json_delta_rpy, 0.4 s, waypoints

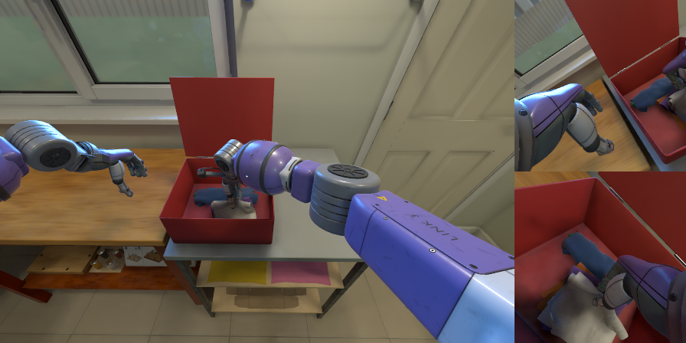R 511 87 915, -35 -7 -93, 92 18 -36, 0, tips 14 37 126, 20 53 126, 4 52 126, -12 45 120. L 472 340 1055, 0 -8 -100, -100 1 0, 60, tips 15 -10 124, 21 -85 126, 4 -84 125, -13 -85 121. Base. Head 0 42. Camera 85 0 1442, 74 0 -67, 0 -100 0

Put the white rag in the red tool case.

{"right": {"position": {"x": 8.5, "y": 1.4, "z": -4.6}, "rotation": {"roll": 0.3, "pitch": -1.8, "yaw": 0.0}, "thumb": {"thumb_x": 2.3, "thumb_y": 24.6, "thumb_z": -9.7}, "index": {"index_x": -0.3, "index_y": -15.9, "index_z": -6.3}, "middle": {"middle_x": 0.8, "middle_y": -7.9, "middle_z": -4.0}, "ring": {"ring_x": 0.2, "ring_y": -0.5, "ring_z": -0.3}}, "left": {"thumb": {"thumb_x": 0.2, "thumb_y": 0.5, "thumb_z": 0.0}, "index": {"index_x": -0.1, "index_y": 0.2, "index_z": 0.0}, "middle": {"middle_x": 0.0, "middle_y": 0.2, "middle_z": 0.0}, "ring": {"ring_x": 0.0, "ring_y": 0.2, "ring_z": 0.0}}, "base": {"forward": 0.2, "left": -0.2, "turn_left": 0.0}}
